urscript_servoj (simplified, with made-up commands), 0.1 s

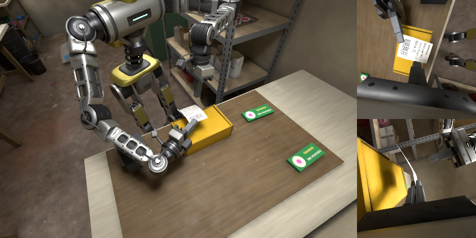R joints 37 30 -38 57 -44 85 -11, 482 -121 165, -9 100 1, -1 -1 100, 0. L joints 87 15 -86 94 -95 81 147, 435 -42 231, 8 -20 -98, -92 36 -15, 0. Torso joints 436. Base. Camera 728 -429 662, -47 44 -77, 74 67 -7
right: servoj([0.6461, 0.5280, -0.6554, 0.9941, -0.7713, 1.4917, -0.1906])
right: rq_move(254)
left: servoj([1.5192, 0.2567, -1.4942, 1.6378, -1.6587, 1.4197, 2.5617])
left: rq_move(255)
set_torso([0.436])
set_base([0.000, 0.000, 0.0000])

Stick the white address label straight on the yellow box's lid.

right: servoj([0.7421, 0.4356, -0.7003, 0.8454, -0.8072, 1.5416, -0.2081])
right: rq_move(255)
set_base([0.000, 0.000, -0.0002])
